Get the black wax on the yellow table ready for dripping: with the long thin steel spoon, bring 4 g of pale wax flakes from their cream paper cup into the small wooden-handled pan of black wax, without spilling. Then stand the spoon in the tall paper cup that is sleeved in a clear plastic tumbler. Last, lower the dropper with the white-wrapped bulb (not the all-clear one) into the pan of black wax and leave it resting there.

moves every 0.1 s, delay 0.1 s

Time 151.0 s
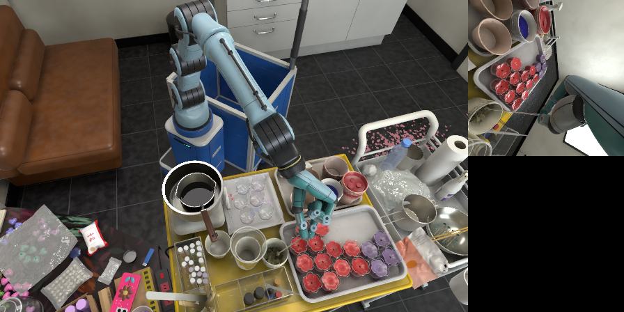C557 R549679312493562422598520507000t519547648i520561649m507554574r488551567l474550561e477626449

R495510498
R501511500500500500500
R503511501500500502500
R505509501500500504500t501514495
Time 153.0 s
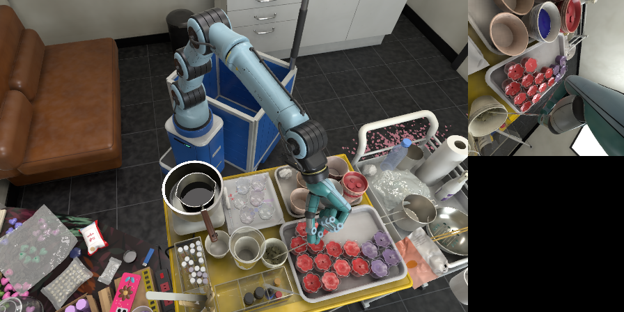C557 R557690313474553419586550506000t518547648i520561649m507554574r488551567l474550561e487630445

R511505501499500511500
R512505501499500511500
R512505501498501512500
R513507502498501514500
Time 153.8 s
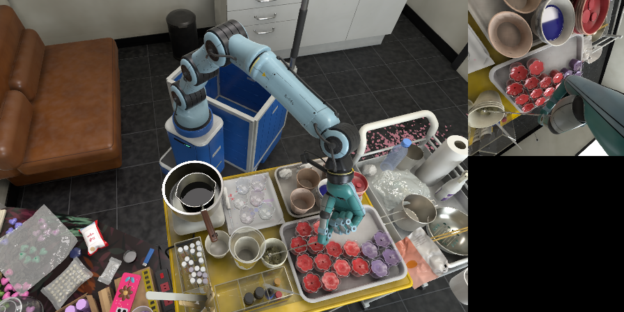C557 R565694314459541418567574504000t518547648i520561649m507554574r488551567l474550561e499637440

R515491503498500517500
R510487503499500511500
hold
hold
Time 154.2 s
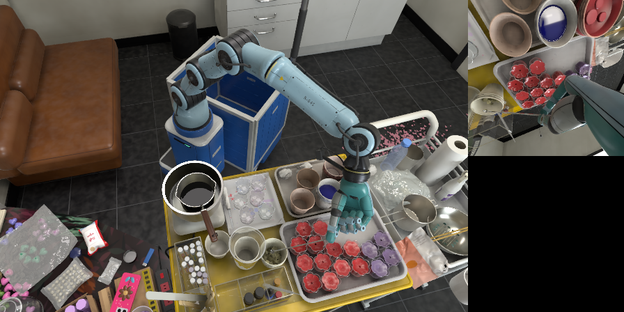C557 R569692314453531417552585503000t518547648i520561649m507554574r488551567l474550561e508643438

hold
hold
hold
R488491498501500489500
R476482497502500478500
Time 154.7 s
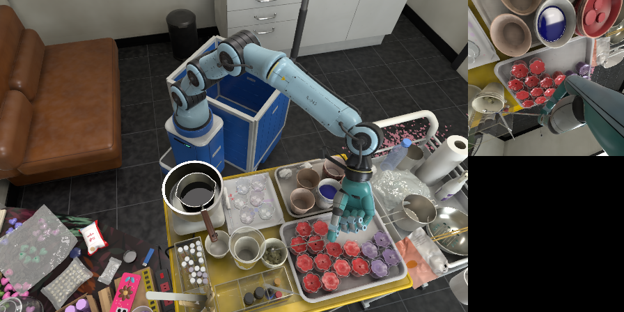C557 R569692315453530417551586502000t518547648i520561649m507554574r488551567l474550561e509643437

R465473496503501469500
R462472496504500466500
R461473495504500465500
R460475495503500465500
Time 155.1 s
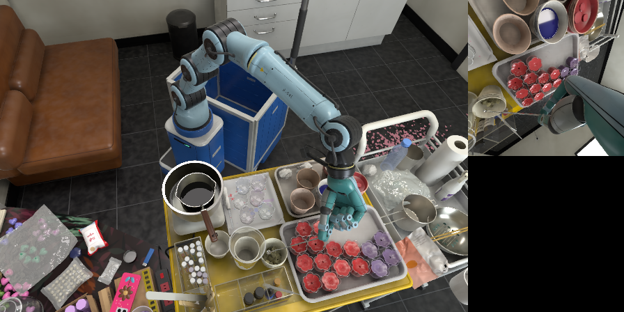C557 R561686314462544419572569504000t518547648i520561649m507554574r488551567l474550561e496635442

R461483495503500468500
R463490496502500472500t502515494i503485494
R471498496502500479500
R479502497501501486500
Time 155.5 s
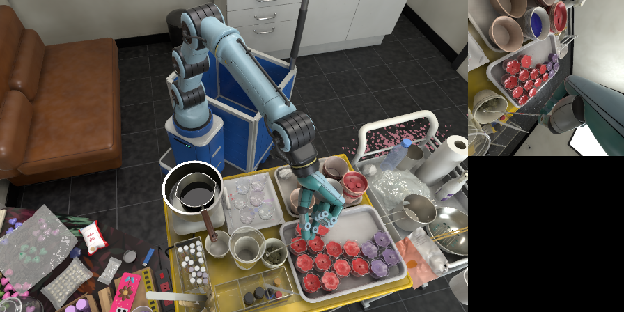C557 R550681312481558421592539507000t518547648i520561649m507554574r488551567l474550561e481627447

R491507498
R499509500500500499500
R504509501
R506509501500500503500
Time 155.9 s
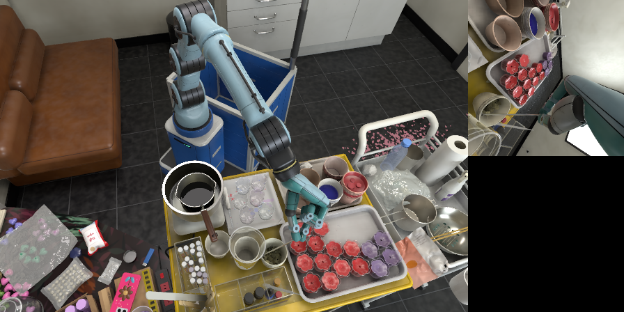C557 R546683312487560421596528506000t519547647i521561649m507554574r488551567l474550561e477626449

R507509501500500504500
R507509501499500504500
R508508501499500505500
R508507501499500505500
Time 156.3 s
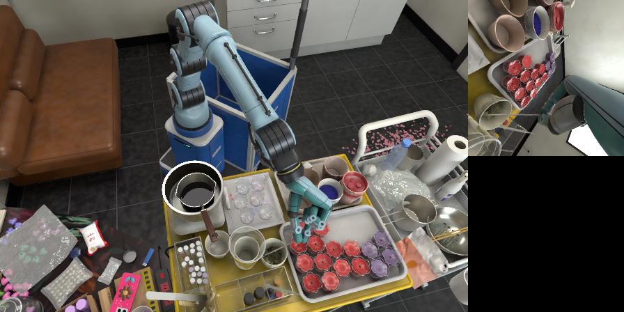C557 R548686312485560421595532506000t519547647i521561649m507554574r488551567l474550561e478627448

R508506501499500506500
R508505501499500506500
R508504501499500506500
R508505501500500506500
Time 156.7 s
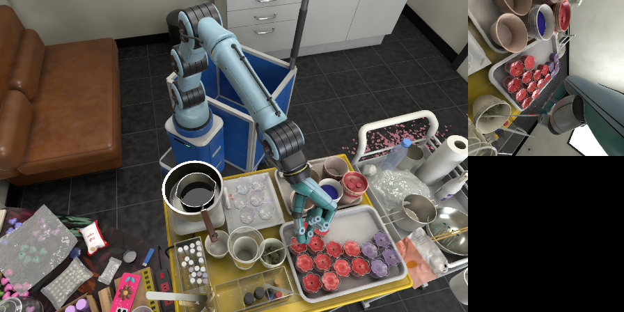C557 R550688312482558420592538506000t519547647i521561649m507554574r488551567l474550561e481628447

R508505501500500507500
R508505501500500507500
R508504501499500507500t503514495i501484494
R508504501499500506500
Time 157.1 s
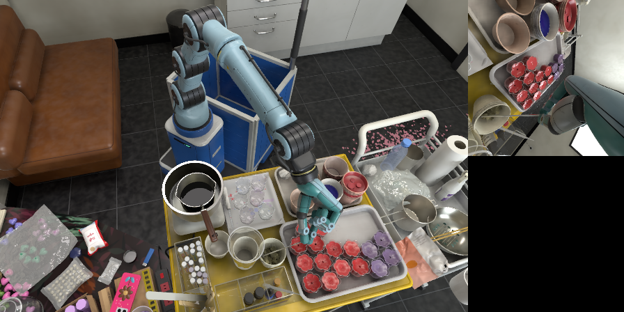C557 R553689312478556420589544506000t519547647i521561649m507554574r488551567l474550561e483629446

R508505501499500507500
R509506501499500508500
R509507501499500509500
R509506501499500509500
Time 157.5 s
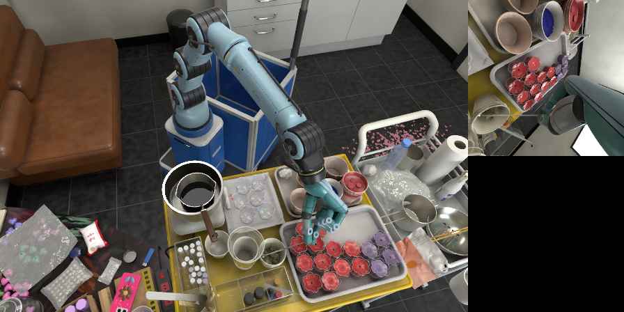C557 R555691313473553420586551506000t519546647i520560649m507554574r488551567l474550561e487630445

R509507501499500510500
R510508502499500511500
R510508501498501512500
R511509501498501514500
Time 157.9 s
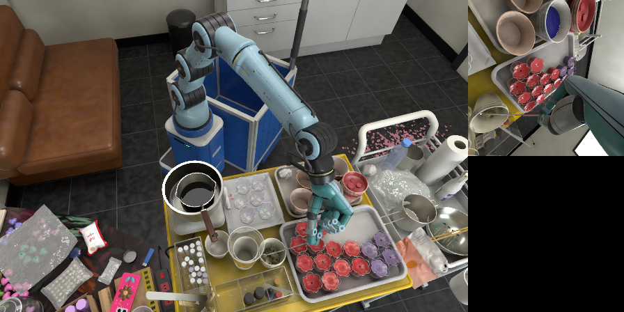C557 R558693313468549419579561505000t519546647i520560649m507554574r488551567l474550561e491633443

R513513502498500517500
R514515502498500520500
R515517502498500522500
R515518502497501524500
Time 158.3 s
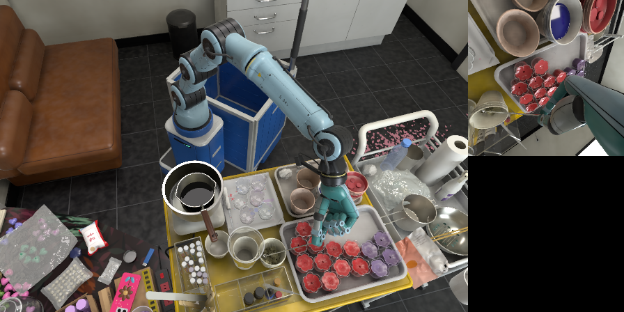C557 R561696313460541418567574504000t519546647i520560649m507554574r488551567l474550561e498637440

R516516502497501524500
R518510503497500523500
R518498504498500517500
R517488505499500511500
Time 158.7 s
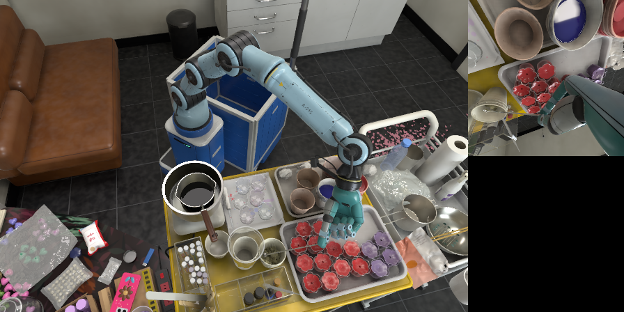C557 R566701314451527417546589502000t519546647i520560649m507554574r488551567l474550561e509644437

R511486504
hold
hold
R501499500
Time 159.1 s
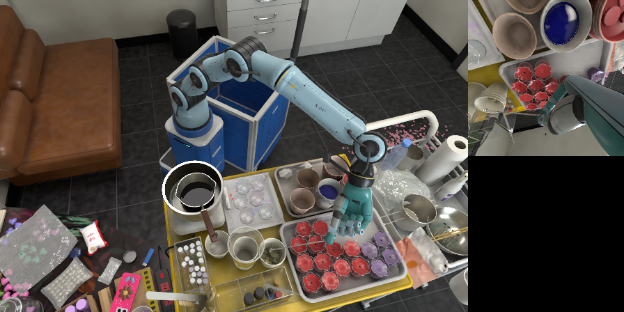C557 R570697315449522417538593501000t519546647i520560649m507554574r488551567l474550561e514648436

hold
hold
R491489499501500488500
R481478498502500477500
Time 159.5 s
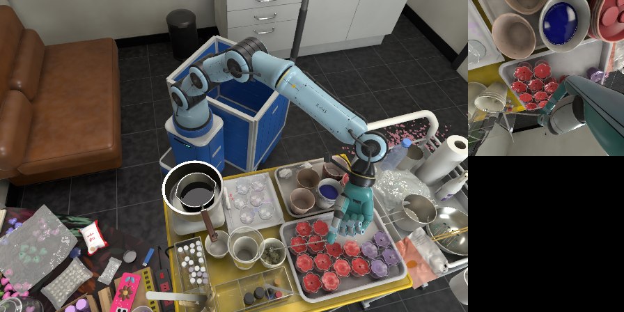C557 R570697315448522417537593501000t519546647i520560649m507554574r488551567l474550561e514648436

R472468498503500468500
R469466498504500464500
R468466498504500463500
R467466498504500462500t501516495
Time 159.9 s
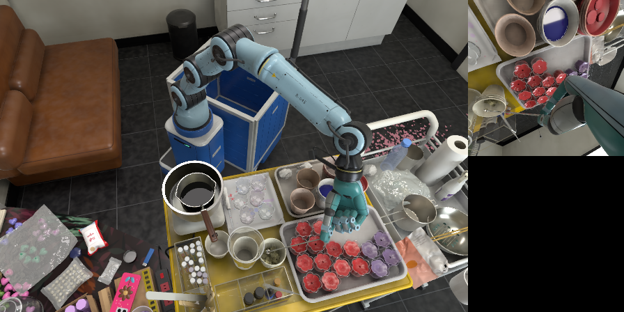C557 R564691314457537418562578503000t519546647i520560649m507554574r488551567l474550561e501638440

R466470498504500463500
R464476497503500464500
R465484496503500468500
R467491496502500472500
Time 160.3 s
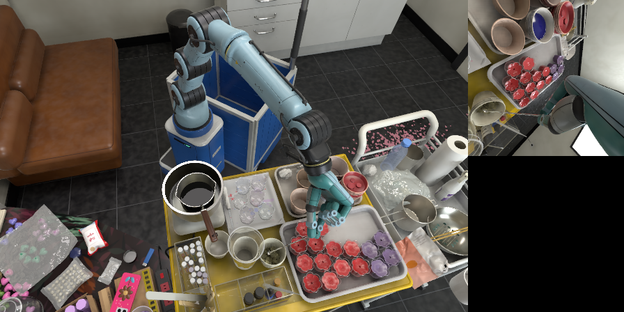C557 R555682314476555420588547506000t518546648i520560649m507554574r488551567l474550561e485629446

R476498497502500480500
R485503498501500487500
R495506499
R500509500500500498500
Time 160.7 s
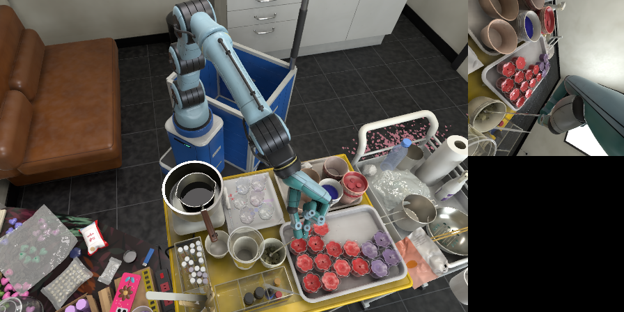C557 R547681313491561422597523507000t518546648i520560649m507554574r488551567l474550561e476626450

R504510500500500501500
R506510501500500503500
R507509501499500504500
R507508501499500505500
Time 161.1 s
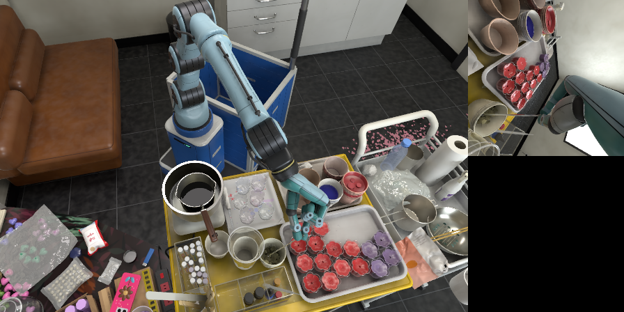C557 R547684313491562422597523507000t518546648i520560649m507554574r488551567l474550561e476626450

R508507501499500506500
R509505501499500507500
R509505501499500507500
R509505501499500508500
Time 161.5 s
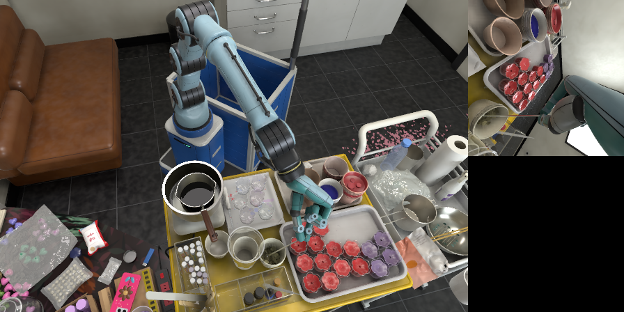C557 R550686313487560421596529507000t518546648i520560649m507554574r488551567l474550561e478627449

R509505501500500508500
R509505501500500508500
R509504501499501508500t503516494i502486495
R509504501499501509500
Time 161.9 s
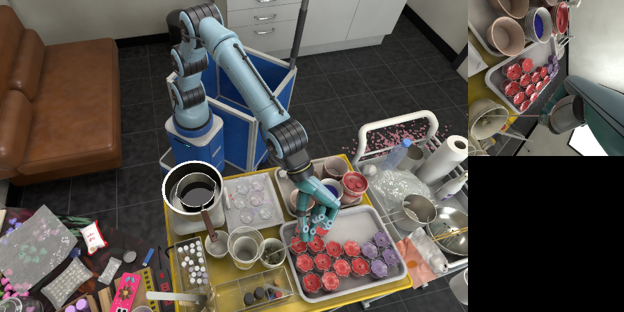C557 R553688313482558421593537507000t518546648i520560649m507554574r488551567l474550561e481628447

R510504501499500509500
R509503501499500509500
hold
R504501501499500504500
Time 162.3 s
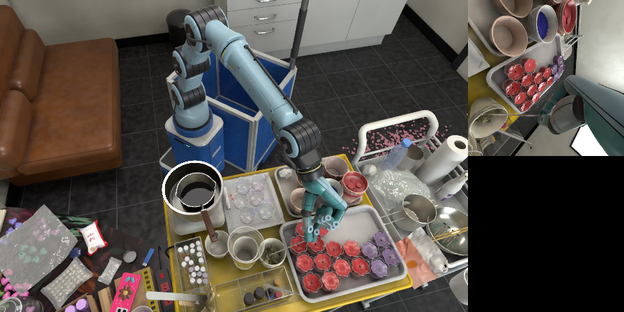C557 R555689314476555420588546506000t518546648i520560649m507554574r488551567l474550561e485629446

hold
hold
hold
hold
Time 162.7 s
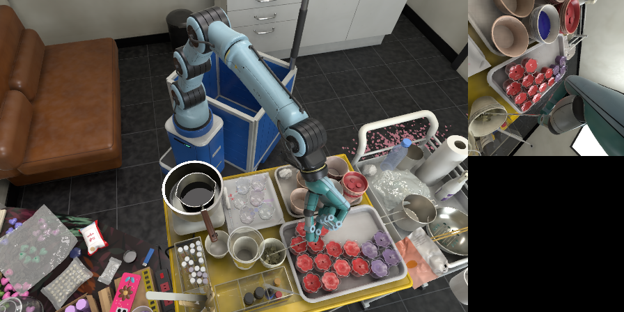C557 R556689314474554420587549505000t518546648i520560649m507554574r488551567l474550561e486630446

hold
hold
hold
hold
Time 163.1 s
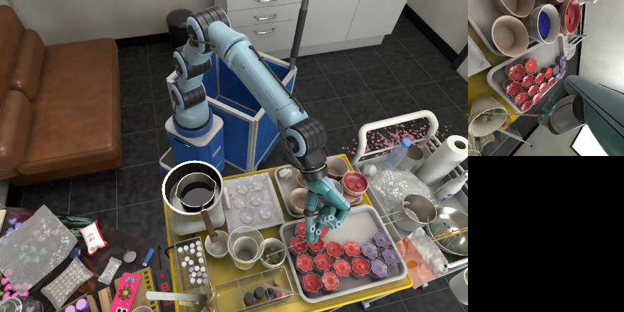C557 R556689314474554420587549505000t518546648i520560649m507554574r488551567l474550561e486630446

hold
hold
hold
hold
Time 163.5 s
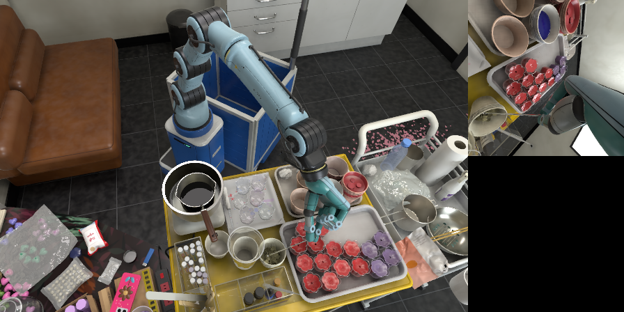C557 R556689314474554420587549505000t518546648i520560649m507554574r488551567l474550561e486630446

hold
hold
hold
hold
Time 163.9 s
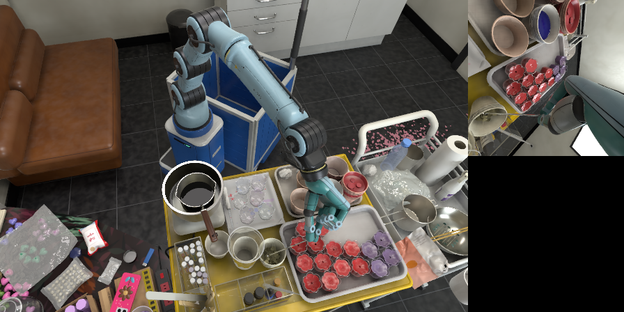C557 R556689314474554420587549505000t518546648i520560649m507554574r488551567l474550561e486630446

hold
hold
hold
hold
